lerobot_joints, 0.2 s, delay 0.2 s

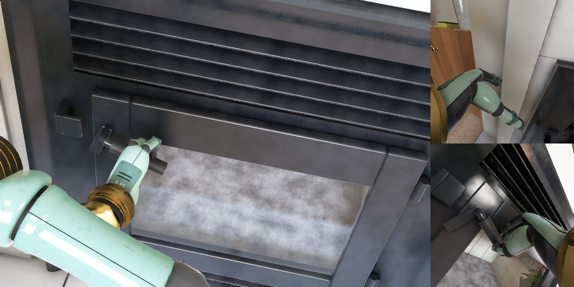R joints 142 109 -24 131 -65 68 -54, 336 -290 469, 74 -8 -66, 63 -27 73, 16, tips 12 25 104, 17 53 105, 4 53 105. L joints 156 6 82 137 92 84 14, 303 -5 698, 59 -48 -65, -65 -76 -3, 81, tips 13 10 103, 18 -89 104, 3 -89 105. Torso joints 271. Camera -289 -444 1195, 69 5 -72, 18 -98 10
{"right_j1.pos": 142.5, "right_j2.pos": 109.4, "right_j3.pos": -23.6, "right_j4.pos": 131.4, "right_j5.pos": -65.4, "right_j6.pos": 68.2, "right_j7.pos": -53.9, "right_grip.pos": 19, "right_thumb_x.pos": 11.8, "right_thumb_y.pos": 24.9, "right_thumb_z.pos": 104.2, "right_index_x.pos": 17.1, "right_index_y.pos": 53.2, "right_index_z.pos": 105.4, "right_middle_x.pos": 3.6, "right_middle_y.pos": 52.9, "right_middle_z.pos": 104.9, "left_j1.pos": 155.9, "left_j2.pos": 5.8, "left_j3.pos": 82.1, "left_j4.pos": 136.7, "left_j5.pos": 92.1, "left_j6.pos": 83.6, "left_j7.pos": 13.9, "left_grip.pos": 100, "left_thumb_x.pos": 12.7, "left_thumb_y.pos": 10.2, "left_thumb_z.pos": 103.3, "left_index_x.pos": 17.8, "left_index_y.pos": -89.0, "left_index_z.pos": 104.3, "left_middle_x.pos": 3.4, "left_middle_y.pos": -89.5, "left_middle_z.pos": 105.3, "t1.pos": 271.0}

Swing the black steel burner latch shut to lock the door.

{"right_j1.pos": 142.6, "right_j2.pos": 111.5, "right_j3.pos": -23.4, "right_j4.pos": 128.0, "right_j5.pos": -64.8, "right_j6.pos": 62.3, "right_j7.pos": -37.1, "right_grip.pos": 1, "right_thumb_x.pos": 15.4, "right_thumb_y.pos": 43.8, "right_thumb_z.pos": 98.3, "right_index_x.pos": 17.0, "right_index_y.pos": 39.2, "right_index_z.pos": 100.8, "right_middle_x.pos": 4.1, "right_middle_y.pos": 46.9, "right_middle_z.pos": 103.0, "left_j1.pos": 155.9, "left_j2.pos": 5.8, "left_j3.pos": 82.1, "left_j4.pos": 136.7, "left_j5.pos": 92.1, "left_j6.pos": 83.6, "left_j7.pos": 13.9, "left_grip.pos": 100, "left_thumb_x.pos": 12.7, "left_thumb_y.pos": 10.2, "left_thumb_z.pos": 103.3, "left_index_x.pos": 17.8, "left_index_y.pos": -89.0, "left_index_z.pos": 104.3, "left_middle_x.pos": 3.4, "left_middle_y.pos": -89.5, "left_middle_z.pos": 105.3, "t1.pos": 271.0}
